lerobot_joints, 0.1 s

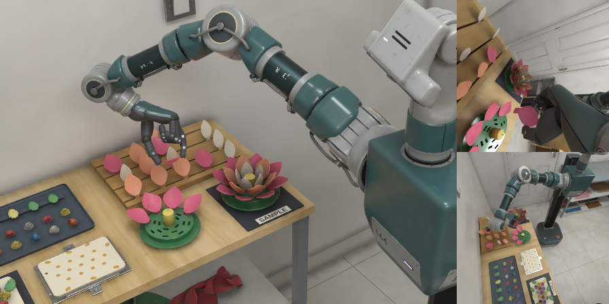R joints -38 119 -8 62 -37 113 -40, 315 -536 164, -1 54 -84, -100 4 4, 27, tips 15 18 124, 15 75 125, 6 45 64, -10 42 57, -21 41 52. Torso joints 663. Base. Camera 659 681 1035, -30 -76 -57, -92 40 -5
{"j1.pos": -37.9, "j2.pos": 119.5, "j3.pos": -7.9, "j4.pos": 61.8, "j5.pos": -36.9, "j6.pos": 113.4, "j7.pos": -39.7, "grip.pos": 28, "thumb_x.pos": 15.3, "thumb_y.pos": 17.8, "thumb_z.pos": 124.0, "index_x.pos": 15.5, "index_y.pos": 74.9, "index_z.pos": 125.3, "middle_x.pos": 6.1, "middle_y.pos": 44.6, "middle_z.pos": 64.4, "ring_x.pos": -10.4, "ring_y.pos": 41.6, "ring_z.pos": 57.5, "little_x.pos": -21.5, "little_y.pos": 40.8, "little_z.pos": 52.2, "t1.pos": 663.1, "forward.pos": 0.0, "left.pos": 0.0, "turn_left.pos": 0.0}

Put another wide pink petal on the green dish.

{"j1.pos": -37.0, "j2.pos": 123.8, "j3.pos": -8.3, "j4.pos": 71.0, "j5.pos": -43.2, "j6.pos": 109.5, "j7.pos": -48.3, "grip.pos": 12, "thumb_x.pos": 16.0, "thumb_y.pos": 25.3, "thumb_z.pos": 123.1, "index_x.pos": 16.1, "index_y.pos": 67.7, "index_z.pos": 124.4, "middle_x.pos": 6.0, "middle_y.pos": 44.6, "middle_z.pos": 64.3, "ring_x.pos": -10.6, "ring_y.pos": 41.8, "ring_z.pos": 57.2, "little_x.pos": -21.1, "little_y.pos": 40.8, "little_z.pos": 52.1, "t1.pos": 662.5, "forward.pos": 0.0, "left.pos": 0.0, "turn_left.pos": 0.0}
